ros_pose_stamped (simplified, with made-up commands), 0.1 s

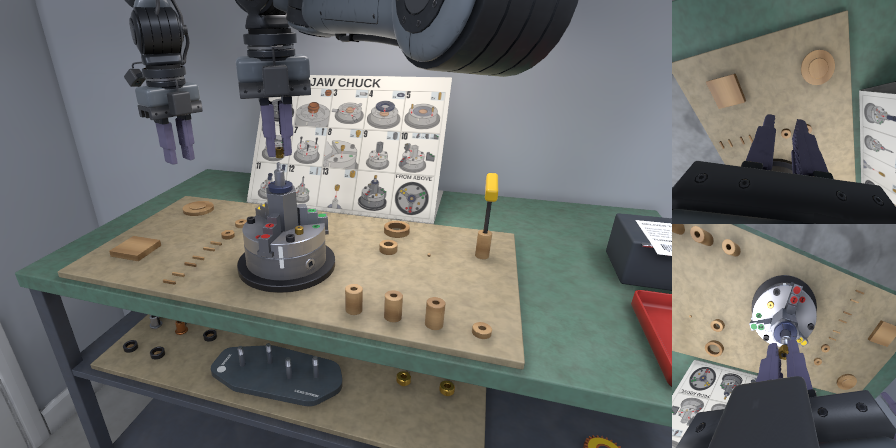R 255 85 213, 0 0 -100, -52 85 0, 12. L 331 331 160, 0 0 -100, 92 -40 0, 24. Base. Camera -302 -206 382, 85 31 -43, 34 -94 -2
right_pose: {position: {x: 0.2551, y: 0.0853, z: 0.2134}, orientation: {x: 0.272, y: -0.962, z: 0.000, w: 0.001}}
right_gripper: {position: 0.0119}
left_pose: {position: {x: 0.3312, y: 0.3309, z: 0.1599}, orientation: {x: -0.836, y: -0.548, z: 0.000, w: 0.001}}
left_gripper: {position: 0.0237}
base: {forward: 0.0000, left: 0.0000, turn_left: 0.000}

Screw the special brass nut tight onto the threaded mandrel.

right_pose: {position: {x: 0.2539, y: 0.0882, z: 0.2137}, orientation: {x: 0.278, y: -0.960, z: 0.000, w: 0.000}}
right_gripper: {position: 0.0000}
left_pose: {position: {x: 0.3313, y: 0.3305, z: 0.1599}, orientation: {x: -0.836, y: -0.548, z: 0.001, w: 0.001}}
base: {forward: 0.0000, left: 0.0001, turn_left: 0.000}
